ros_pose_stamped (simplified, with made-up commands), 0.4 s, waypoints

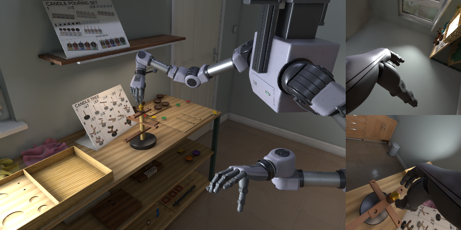R 572 -448 295, 0 0 -100, 26 96 0, 42, tips 15 18 124, 23 75 126, 5 75 125, -11 40 66, -27 38 59. L 314 365 309, 59 53 -61, -77 13 -62, 96, tips 15 12 123, 26 -105 124, 5 -106 125, -16 -106 122, -40 -102 103. Base. Camera 533 897 851, -10 -89 -44, -99 10 1
right_pose: {position: {x: 0.5721, y: -0.4479, z: 0.2951}, orientation: {x: -0.132, y: -0.991, z: -0.001, w: 0.000}}
right_gripper: {position: 0.0420}
right_thumb: {thumb_x: 0.0149, thumb_y: 0.0182, thumb_z: 0.1243}
right_index: {index_x: 0.0230, index_y: 0.0754, index_z: 0.1256}
right_middle: {middle_x: 0.0050, middle_y: 0.0752, middle_z: 0.1253}
right_ring: {ring_x: -0.0113, ring_y: 0.0403, ring_z: 0.0660}
right_little: {little_x: -0.0271, little_y: 0.0377, little_z: 0.0592}
left_pose: {position: {x: 0.3143, y: 0.3651, z: 0.3095}, orientation: {x: -0.658, y: 0.610, z: -0.037, w: 0.440}}
left_gripper: {position: 0.0960}
left_thumb: {thumb_x: 0.0150, thumb_y: 0.0120, thumb_z: 0.1231}
left_index: {index_x: 0.0259, index_y: -0.1054, index_z: 0.1244}
left_middle: {middle_x: 0.0050, middle_y: -0.1062, middle_z: 0.1253}
left_ring: {ring_x: -0.0161, ring_y: -0.1064, ring_z: 0.1217}
left_little: {little_x: -0.0397, little_y: -0.1020, little_z: 0.1032}
base: {forward: 0.0000, left: 0.0000, turn_left: 0.000}

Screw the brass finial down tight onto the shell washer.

right_pose: {position: {x: 0.5727, y: -0.4494, z: 0.2523}, orientation: {x: -0.132, y: -0.991, z: 0.003, w: 0.001}}
right_gripper: {position: 0.0422}
right_thumb: {thumb_x: 0.0152, thumb_y: 0.0188, thumb_z: 0.1243}
right_index: {index_x: 0.0229, index_y: 0.0754, index_z: 0.1255}
right_ring: {ring_x: -0.0114, ring_y: 0.0403, ring_z: 0.0658}
right_little: {little_x: -0.0273, little_y: 0.0377, little_z: 0.0593}
left_pose: {position: {x: 0.3144, y: 0.3649, z: 0.3094}, orientation: {x: -0.658, y: 0.610, z: -0.037, w: 0.440}}
left_thumb: {thumb_x: 0.0150, thumb_y: 0.0119, thumb_z: 0.1231}
